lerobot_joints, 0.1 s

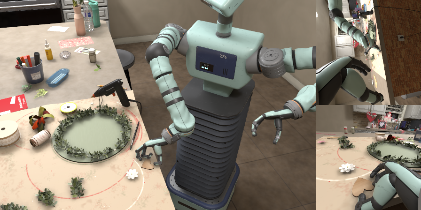R joints 114 13 -125 72 -131 87 -20, 626 -43 0, 64 10 -76, 15 -99 0, 30, tips 14 10 91, 14 68 91, 5 37 63. L joints 71 119 -73 133 -22 11 62, 448 311 156, 76 1 -65, -16 97 -18, 56, tips 12 -5 105, 18 -73 105, 4 -73 105. Torso joints 232. Camera 1257 348 823, -70 -39 -60, -49 87 1
{"right_j1.pos": 114.3, "right_j2.pos": 12.6, "right_j3.pos": -124.5, "right_j4.pos": 72.2, "right_j5.pos": -130.6, "right_j6.pos": 87.5, "right_j7.pos": -19.9, "right_grip.pos": 37, "right_thumb_x.pos": 14.2, "right_thumb_y.pos": 10.2, "right_thumb_z.pos": 90.7, "right_index_x.pos": 13.8, "right_index_y.pos": 68.1, "right_index_z.pos": 90.7, "right_middle_x.pos": 5.4, "right_middle_y.pos": 36.6, "right_middle_z.pos": 62.8, "left_j1.pos": 71.0, "left_j2.pos": 119.3, "left_j3.pos": -72.8, "left_j4.pos": 132.9, "left_j5.pos": -21.9, "left_j6.pos": 11.0, "left_j7.pos": 61.7, "left_grip.pos": 70, "left_thumb_x.pos": 12.4, "left_thumb_y.pos": -4.6, "left_thumb_z.pos": 104.8, "left_index_x.pos": 18.0, "left_index_y.pos": -73.5, "left_index_z.pos": 105.4, "left_middle_x.pos": 4.0, "left_middle_y.pos": -73.4, "left_middle_z.pos": 105.4, "t1.pos": 231.6}

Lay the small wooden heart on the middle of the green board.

{"right_j1.pos": 113.9, "right_j2.pos": 12.4, "right_j3.pos": -124.6, "right_j4.pos": 71.8, "right_j5.pos": -130.6, "right_j6.pos": 87.4, "right_j7.pos": -19.9, "right_grip.pos": 30, "right_thumb_x.pos": 13.2, "right_thumb_y.pos": 15.2, "right_thumb_z.pos": 90.6, "right_index_x.pos": 12.8, "right_index_y.pos": 63.1, "right_index_z.pos": 91.7, "right_middle_x.pos": 5.4, "right_middle_y.pos": 35.8, "right_middle_z.pos": 62.1, "left_j1.pos": 70.8, "left_j2.pos": 119.2, "left_j3.pos": -72.4, "left_j4.pos": 132.8, "left_j5.pos": -22.2, "left_j6.pos": 11.0, "left_j7.pos": 62.0, "left_grip.pos": 70, "left_thumb_x.pos": 12.3, "left_thumb_y.pos": -4.7, "left_thumb_z.pos": 104.8, "left_index_x.pos": 18.0, "left_index_y.pos": -73.3, "left_index_z.pos": 105.5, "left_middle_x.pos": 4.0, "left_middle_y.pos": -73.6, "left_middle_z.pos": 105.4, "t1.pos": 231.2}
